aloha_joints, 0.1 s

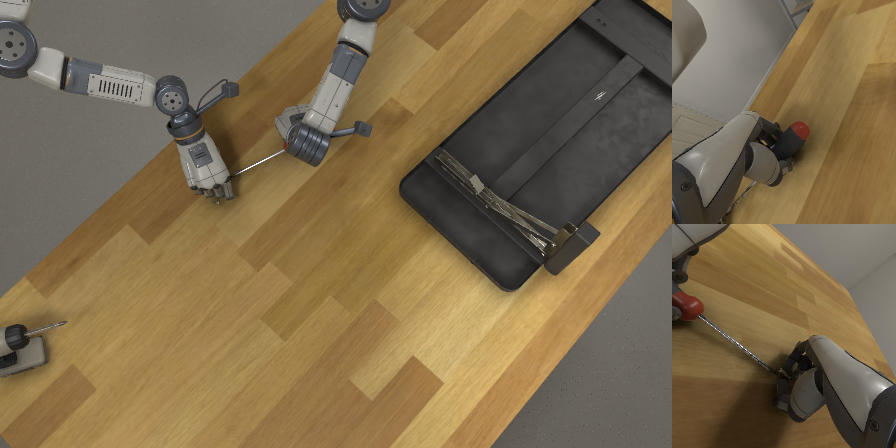R joints 73 11 -113 91 -150 55 -93, 435 70 -5, 0 1 -100, 92 38 1, 5, tips 18 32 105, 18 61 106, 7 43 72, -10 40 64, -21 39 58. L joints 57 44 -74 74 -86 104 40, 360 244 15, 0 -2 -100, 98 21 0, 8, tips 15 -34 123, 23 -59 124, 3 -55 124, -13 -55 121, -27 -57 108. Torso joints 689. Camera 956 315 1205, -33 -2 -94, 4 100 -3
[0.989, 0.772, -1.291, 1.287, -1.496, 1.810, 0.705, 0.08, 0.015, -0.034, 0.123, 0.023, -0.059, 0.124, 0.003, -0.055, 0.124, -0.013, -0.055, 0.121, -0.027, -0.057, 0.108, 1.280, 0.186, -1.976, 1.583, -2.626, 0.962, -1.627, 0.05, 0.018, 0.032, 0.105, 0.018, 0.061, 0.106, 0.007, 0.043, 0.072, -0.010, 0.040, 0.064, -0.021, 0.039, 0.058, 0.689]

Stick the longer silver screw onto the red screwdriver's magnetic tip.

[0.990, 0.779, -1.290, 1.292, -1.494, 1.814, 0.705, 0.00, 0.016, -0.065, 0.109, 0.020, -0.041, 0.117, 0.004, -0.050, 0.122, -0.012, -0.051, 0.119, -0.025, -0.054, 0.107, 1.278, 0.185, -1.979, 1.579, -2.625, 0.961, -1.629, 0.07, 0.018, 0.031, 0.106, 0.018, 0.062, 0.107, 0.007, 0.044, 0.073, -0.010, 0.040, 0.064, -0.021, 0.039, 0.058, 0.689]
